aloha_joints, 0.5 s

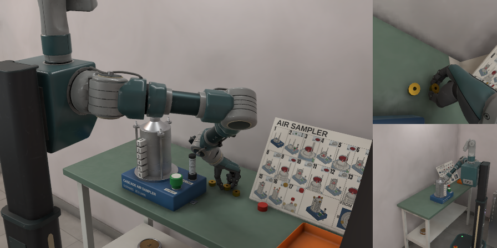R joints 80 51 -123 100 -153 57 -68, 535 -261 16, 1 0 -100, 89 -46 1, 19, tips 16 32 123, 23 64 124, 6 68 125, -10 40 63, -21 40 57. Torso joints 723. Base. Camera -692 -896 772, 78 51 -35, 55 -84 -1
[1.397, 0.897, -2.145, 1.754, -2.665, 1.001, -1.191, 0.20, 0.016, 0.032, 0.123, 0.023, 0.064, 0.124, 0.006, 0.068, 0.125, -0.010, 0.040, 0.063, -0.021, 0.040, 0.057, 0.723, 0.000, 0.000, 0.000]

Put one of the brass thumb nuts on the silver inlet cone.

[1.532, 0.950, -2.167, 1.897, -2.610, 1.009, -1.316, 0.04, 0.018, 0.054, 0.115, 0.022, 0.053, 0.121, 0.006, 0.054, 0.120, -0.010, 0.041, 0.058, -0.021, 0.040, 0.053, 0.724, 0.000, 0.000, 0.000]
